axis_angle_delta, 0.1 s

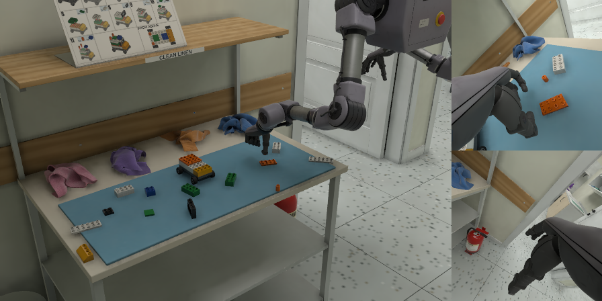R 330 -311 238, 0 0 -100, 100 0 0, 96, tips 15 -12 123, 26 105 124, 5 106 125, -16 106 122, -40 102 103. L 323 357 72, 3 0 -100, -97 26 -3, 27, tips 15 -18 109, 24 -75 109, 5 -44 74, -11 -40 66, -27 -37 60. Base. Camera -988 1499 935, 72 -54 -44, -60 -80 -1

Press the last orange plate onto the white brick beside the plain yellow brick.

right position: 0.0 0.0 0.0; rotation: 0.98 -0.17 0.08 0.1
left position: -0.3 -0.9 -0.8; rotation: -0.41 0.38 -0.83 1.0; gripper: 2.7; thumb: 0.0 0.0 0.0; index: 0.0 0.0 0.0; middle: 0.0 0.0 0.0; ring: 0.0 0.0 0.0; little: 0.0 0.0 0.0
base: 0.0 0.0 0.0
